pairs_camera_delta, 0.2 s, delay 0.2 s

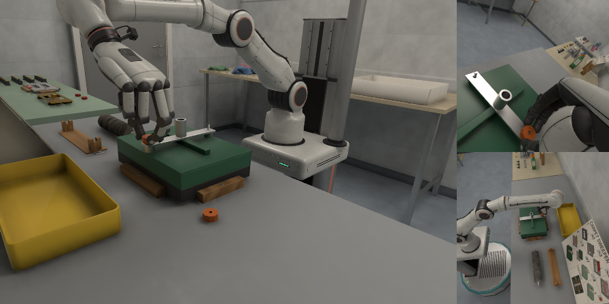R -177 -41 681, -3 93 36, 86 21 -46, 21, tips 21 45 176, 34 88 178, 9 86 178, -14 57 87, -30 57 78. Camera 1145, 4 -93 -35

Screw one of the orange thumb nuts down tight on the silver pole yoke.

position x=+1 y=-1 z=+1 rotation rx=-1.4 ry=+27.4 rz=+11.0 grip=-16 thumb thumb_x=+2 thumb_y=+11 thumb_z=-3 index index_x=-1 index_y=-6 index_z=-1 middle middle_x=+0 middle_y=-5 middle_z=-2 ring ring_x=-1 ring_y=+2 ring_z=-6 little little_x=+0 little_y=+2 little_z=-5
